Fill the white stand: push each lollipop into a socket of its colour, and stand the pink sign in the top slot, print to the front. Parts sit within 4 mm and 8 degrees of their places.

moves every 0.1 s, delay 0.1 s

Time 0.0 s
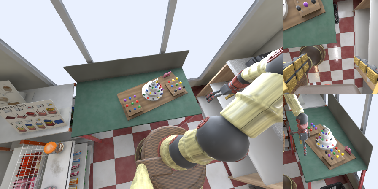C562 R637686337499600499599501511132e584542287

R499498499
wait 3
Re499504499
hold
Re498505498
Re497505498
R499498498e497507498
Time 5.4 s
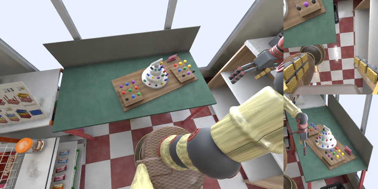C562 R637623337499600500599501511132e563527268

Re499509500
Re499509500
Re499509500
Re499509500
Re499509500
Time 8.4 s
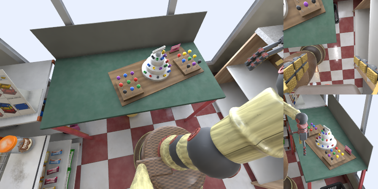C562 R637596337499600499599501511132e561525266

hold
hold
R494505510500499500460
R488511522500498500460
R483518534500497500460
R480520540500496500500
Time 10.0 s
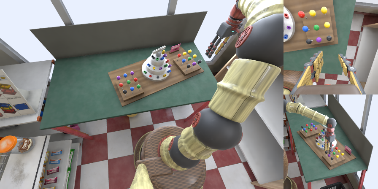C562 R612626392500600495595501532046e568538299

R480523540501495500500
R482521537501495500500
R486519530501496500500
R489516522501497500500
R493511512
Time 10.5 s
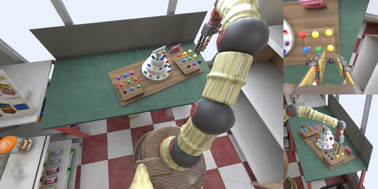C562 R603639412501600494592501540034e568549316

R496506505
R499502501
hold
R499499499500500500500
R499498499
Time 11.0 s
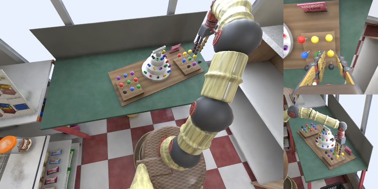C562 R601642415501600495591501541034e568551320

R499499499
R499506498
R499515497
R499519498
R499520498
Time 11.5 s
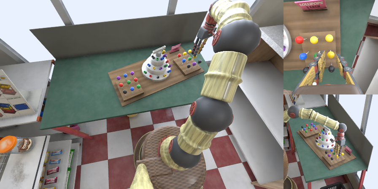C562 R601647414501600495591501541034e568552320

R499520498
R499519498
R499515499
R499510499
R499504499
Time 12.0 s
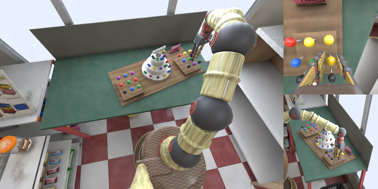C562 R601658414501600495591501541034e569555322

hold
hold
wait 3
R499496498
hold
hold
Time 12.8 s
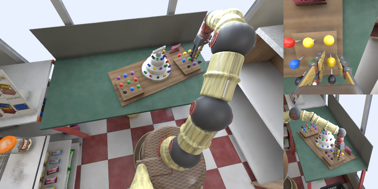C562 R601658414501600495591501541034e569555322

hold
R499499499500500500479
hold
R499498499
hold
hold
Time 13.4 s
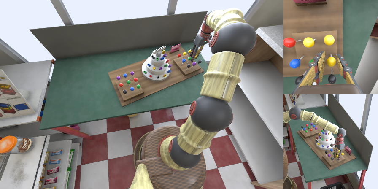C562 R601658414501600495591501541034e569555322

hold
hold
hold
hold
hold
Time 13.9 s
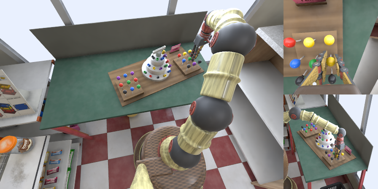C562 R601658414501600495591501541021e569555322

R499497499500500500490
R500487499
R500473500
R498459500503500501500
R496452498505500502500
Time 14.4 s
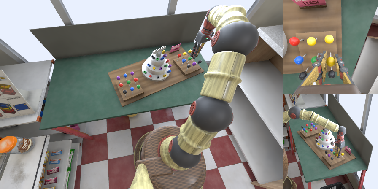C562 R601651414500600495591502541021e568554321

R491450492507500504500
R484453486508500505500
R476462478508500505500
R470471472508500505500
R466483467508500505500
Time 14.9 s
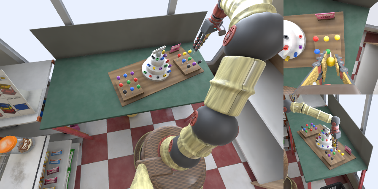C562 R593628407493599510591502541021e564540305

R464493464508500505500
R463501463508500505500
R464506464508500505500
R464511465508500505500
R465514465508500505500
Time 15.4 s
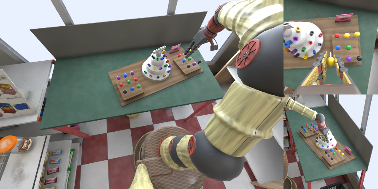C562 R573628389485595527591503541021e554529278

R466516466509500505500
R467518467509500505500
R469520469508500505500
R471520473507500505500
R476518479505500504500
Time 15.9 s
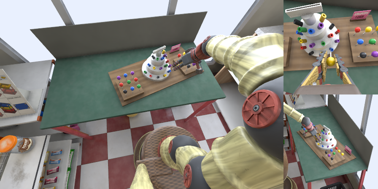C562 R555638372478588542591504541021e546528256

R482516485503500503500
R489512491502499502500
R494507495
R498502498
R500500499
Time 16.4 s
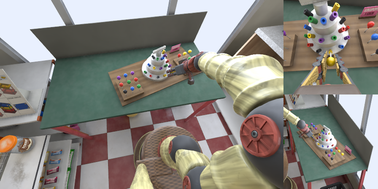C562 R548645366474585546591505541021e544530249

hold
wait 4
R501499500
hold
hold
R501498499
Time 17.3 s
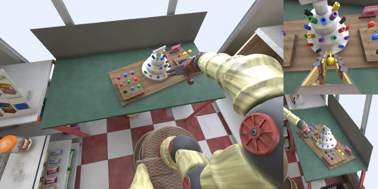C562 R548646367474585546591505541021e545530249

hold
R500500499
R500503500499499502500
R499506502498498503500
R498508504
R497509505499500500500
R497508504
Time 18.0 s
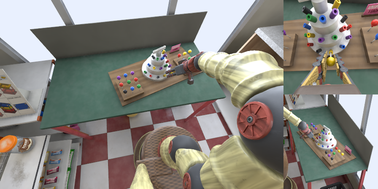C562 R547649368471585544590508543021e546531254

R497508503
R497508503
R497507503
R497507502
R498506501
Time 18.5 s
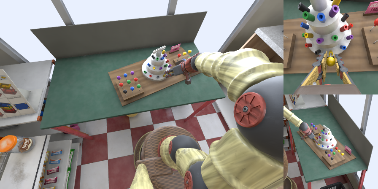C562 R546652370472585544590508543021e546531258

R498504500
hold
hold
R500500499
R501498498
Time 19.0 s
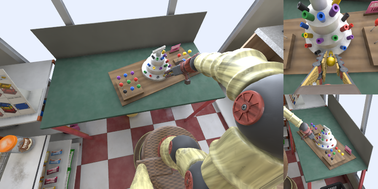C562 R546653371472585544590508543021e546532259

R501497498
hold
hold
R500497498500500500514
hold
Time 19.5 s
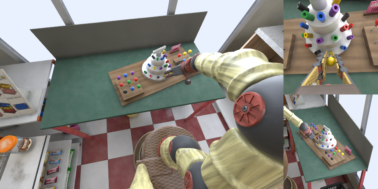C562 R546652370472585544590508543021e546531257

R501497498
hold
hold
hold
hold
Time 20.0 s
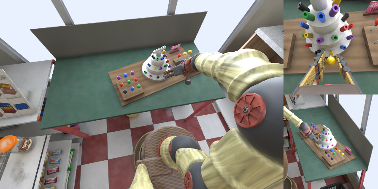C562 R546652369472585543590508543035e546531257

hold
R503491495
R508476487
R513469487
R518473497498500498500
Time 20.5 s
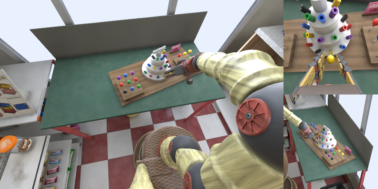C562 R547648367472585544590508542035e545530252

R525478509494500496500
R534478519491500495500
R539478524490500494500
R541479526490500493500
R542483526490500493500
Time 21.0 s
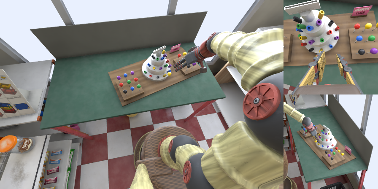C562 R562635373477591534591507542035e548527259

R543487528490500493500
R543494529490500493500
R542501529490500492500
R539513527490500492500
R533526523491500493500
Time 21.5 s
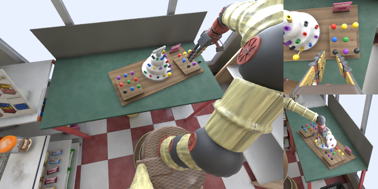C562 R585630388489598515591504542035e557531283

R524536517492500493500
R514539509493500494500
R505538503496500496500
R500534500
R499527499500500499500
